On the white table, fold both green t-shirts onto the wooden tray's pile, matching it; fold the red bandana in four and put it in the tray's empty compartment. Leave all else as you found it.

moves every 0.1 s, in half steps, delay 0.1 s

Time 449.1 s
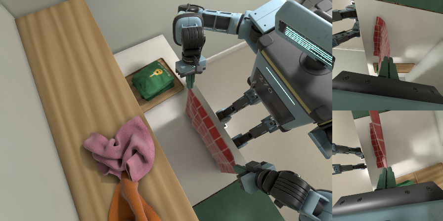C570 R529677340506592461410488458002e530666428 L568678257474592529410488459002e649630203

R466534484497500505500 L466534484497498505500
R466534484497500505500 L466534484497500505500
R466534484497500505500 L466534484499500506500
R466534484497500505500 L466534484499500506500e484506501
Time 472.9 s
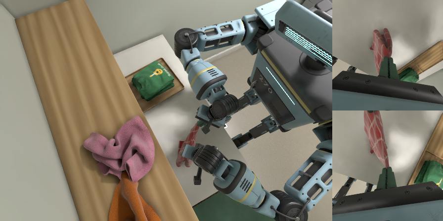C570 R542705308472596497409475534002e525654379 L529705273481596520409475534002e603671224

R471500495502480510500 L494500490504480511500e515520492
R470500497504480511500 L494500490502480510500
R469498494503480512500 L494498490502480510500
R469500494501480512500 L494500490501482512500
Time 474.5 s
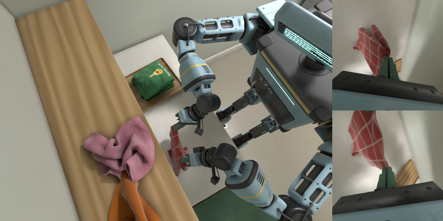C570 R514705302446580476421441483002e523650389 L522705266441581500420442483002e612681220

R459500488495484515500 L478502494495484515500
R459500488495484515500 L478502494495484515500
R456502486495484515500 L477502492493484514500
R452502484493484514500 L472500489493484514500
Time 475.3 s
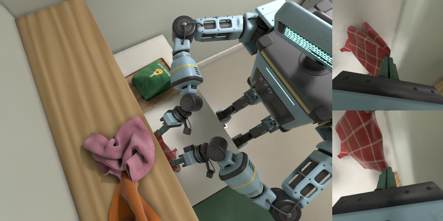C570 R494706296438566457440425472002e523653394 L510706263428566479440425472002e608685226

R439502480491488514500 L451504486493488514500e478502523
R443500480491490514500 L455502488494490513500e474478512
R454500485493492510500 L463500489495492511500e474460503
R468502487497494507500 L475500493495494506500e480460500
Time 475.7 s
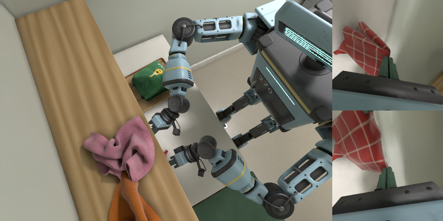C570 R481706291435556448451417472002e523656394 L500706260424556469451418471002e603684230

R484500492497496505500 L487500494e489476499
L496500498499500502500e496492498
hold
hold
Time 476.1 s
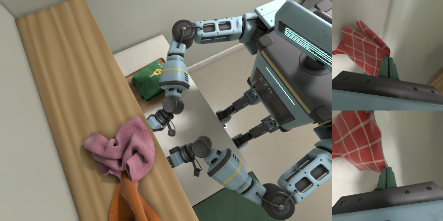C570 R477706289435553445455415472002e523657393 L496706258422553466455415472002e600678230

hold
hold
hold
hold
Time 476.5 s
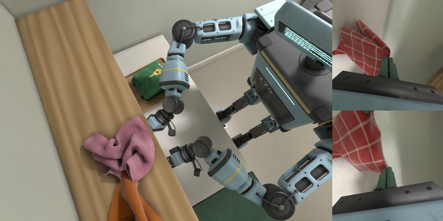C570 R477706289435553445455415472002e523657394 L496706258422553466455415472002e600678230

hold
hold
hold
hold
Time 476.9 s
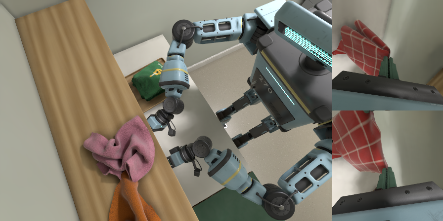C570 R477706289435553445455415472002e523657394 L496706258422553466455415472002e600678230

hold
hold
hold
L500500500500500500540
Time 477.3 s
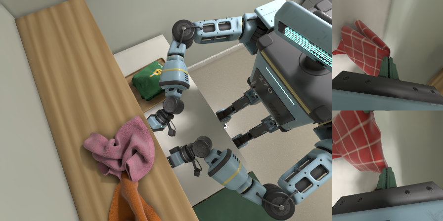C570 R477706289435553445455415472002e523657394 L496706258422553466455415472002e600678230

L500500500500500500540
L500500500500500500540
L500500500500500500540
L500500500500500500540
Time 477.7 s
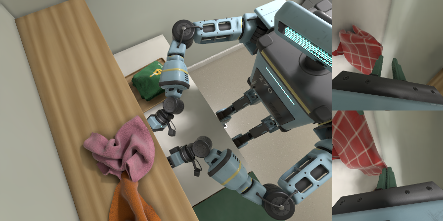C570 R477706289435553445455415472002e523657394 L496706258422553466455415472033e600678230

L500500500500500500530
hold
hold
hold
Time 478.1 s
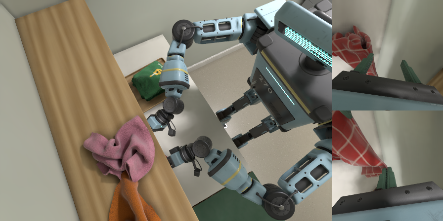C570 R477706289435553445455415472002e523657394 L496706258422553466455415472077e600678230

hold
hold
hold
hold
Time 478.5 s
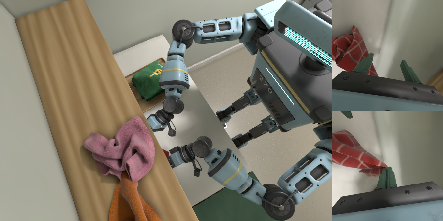C570 R477706289435553445455415472002e523657394 L496706258422553466455415472077e600678230

R518496513502504496500 L516492499
R541490526505508494500 L535484496498504499500
R561484535506512492500 L551478495496506498500
R573482541509514491500e499474515 L561474493496506498500
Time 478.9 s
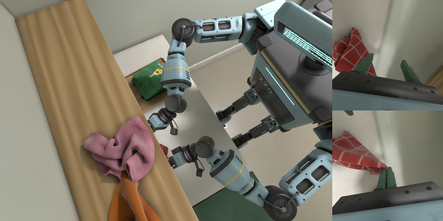C570 R481705292435555447452417472002e523656396 L500704258422553466454415473077e602678228

R577480547510518487500 L563474492496508498500
R573476547510520483500 L563474492495512497500
R564472543508522479500 L562478496490516498500e546478458
R552464535506524478500 L555478495486522498500
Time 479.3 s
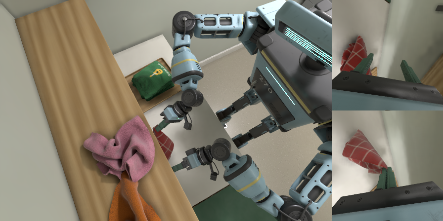C570 R496701301435564459442423474002e523651399 L513699257421553470451415479077e611676219

R539462529500524476500 L546482495482526496500
R533460524497522474500 L540486495480528495500
R526462521494520475500 L533488496481530498500
R520464518492520479500 L528490498480530500500
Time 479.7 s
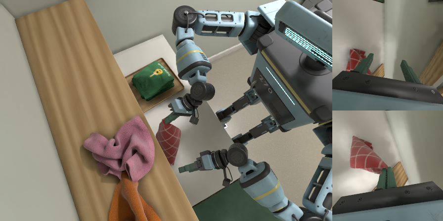C570 R506693308441574470426435485002e523646400 L524695256417552478447415499077e621671211

R517466515490520480500 L523492498480528500500
R516466512488518479500e503482512 L521492499478528499500e535474481
R513468510487518481500 L520492500478528501500e535474481
R511468510487520481500 L519492502479530501500
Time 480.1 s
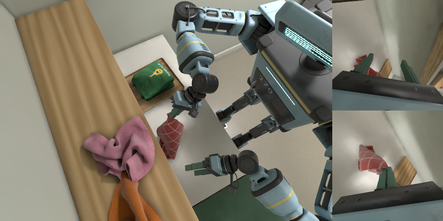C570 R510685311449581472416446500002e523643403 L529693255414550488449417523077e630667206

R512470508489520481500 L518496504479530501500
R510468507488520483500 L516494503479528501500
R508470506488522483500 L517496506479528503500
R506470505487522481500 L516496508479528503500
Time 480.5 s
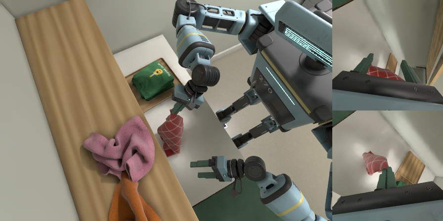C570 R512678313455585471411459518002e524641405 L533692256412548499457422546077e637663203

R506470505489522481500 L516496508480528504500
R504472506488524483500 L515496511480528506500e526482492
R505470504488526483500 L516496514479528508500e523482493
R505468504489528481500 L517496515481528509500
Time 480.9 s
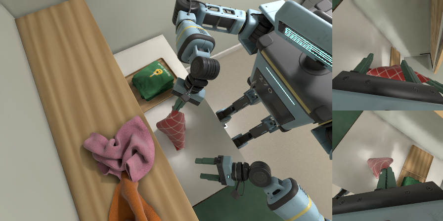C570 R514672314462587470411473536002e524639406 L537691258412546511471430565077e643660201

R505466503491528482500 L517496515481526509500
R505466503492530483500 L515496516482526509500
R505466504492530483500 L514498518482524509500
R505466504492530483500 L515498516483524512500
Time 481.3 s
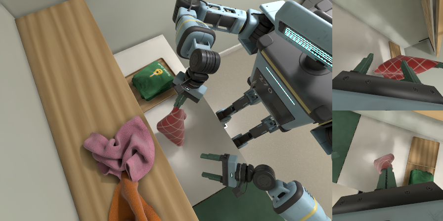C570 R515665315467590471418488556002e525636405 L540690261412543522490439579077e647658200

R505468504492530483500 L514496518485522513500e519508498
R503472504493532486500 L514496518485522513500e515514501
R503472504493532486500 L512496517485520513500e513514500
R503472504493532486500 L510496516488518512500e511512501
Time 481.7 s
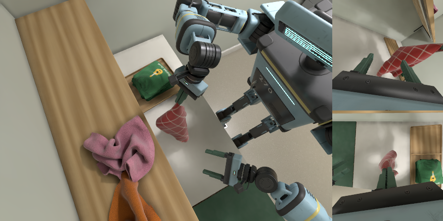C570 R516659316471592473430499572002e525633403 L543690264413539531507448585077e651659200

R503478504494532484500 L509498518488518512500e511516501
R502478501493532486500 L508496517487516514500e508514502
R502484501495532487500 L508498515490516513500e508516502
R502486501494532489500 L508498515491514514500e508516502
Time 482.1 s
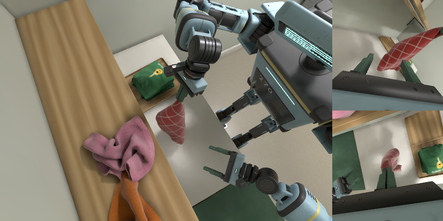C570 R516653317475594475453511588002e526631402 L545689268414534539525459588077e653662200

R500490500493532488500 L507500514490512513500e509516500
R500488500493532488500 L507496514490512513500e505516503
R499490502493532488500 L506498516492512512500e505516503
R500490500492532489500 L506500516492512512500
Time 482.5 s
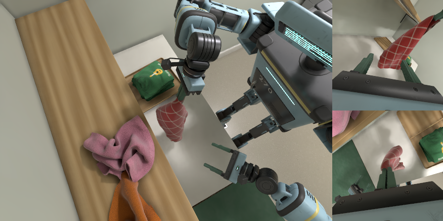C570 R516650317477594476476518595002e526629401 L547689272416529546537469588077e654665201

R500490500491532491500 L504498515491510514500
R500494500492532489500 L504502515492508512500
R500494500492532489500 L504500515494508513500
R500494500492532489500 L503500517494508513500e500520504
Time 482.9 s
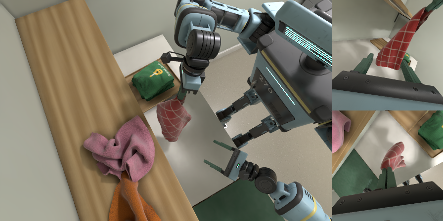C570 R516649317479595475501526597002e526628401 L548689275417524551546478586077e655668201

R500494500491532491500 L503500517492508512500e498522504
R500494500491534491500e502492505 L501500516492508512500e496520505
R500496500492534489500 L501500516492508512500e496518505
R500492500492532489500 L499498515494508513500
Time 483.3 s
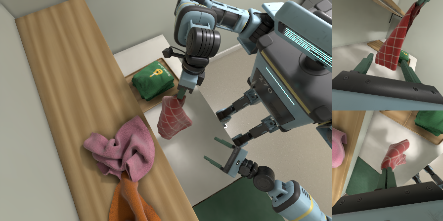C570 R516648317479594474527531591002e526628401 L549689279418520554553487584077e654672202

R500496500492532489500 L500502518494508513500
R500498500491532491500 L499502517492508512500
R500498500493526492500 L498500514493506510500
R498500499494516495500 L498500508497504507500
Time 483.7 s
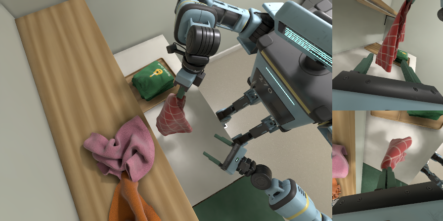C570 R516647317479594473550534580002e527627402 L548689282420515558559497581077e653675203

R498500499497508496500 L500500504
R500500500
hold
hold
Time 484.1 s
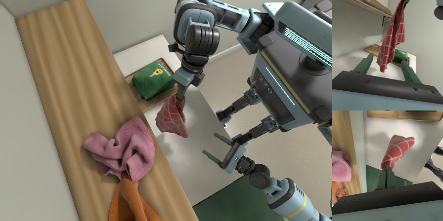C570 R516646317480594472557534575002e527627402 L548689283421513560560500580077e652676203

hold
hold
hold
hold
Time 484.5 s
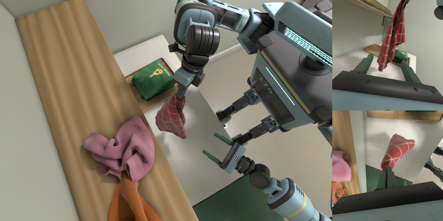C570 R516646317480594472557534575002e527627402 L548689283421513560560500580077e652676203

hold
hold
hold
hold
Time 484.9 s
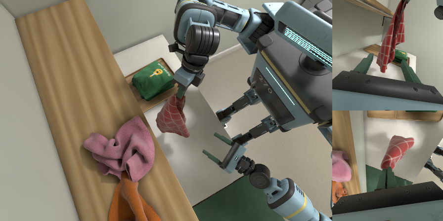C570 R516646317480594472557534575002e527627402 L548689283421513560560500580077e652676203

hold
hold
hold
hold
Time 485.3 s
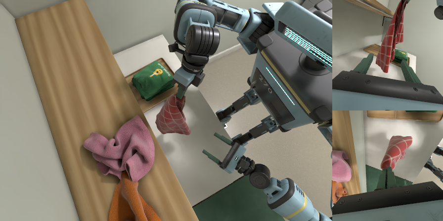C570 R516646317480594472557534575002e527627402 L548689283421513560560500580077e652676203

hold
hold
hold
hold
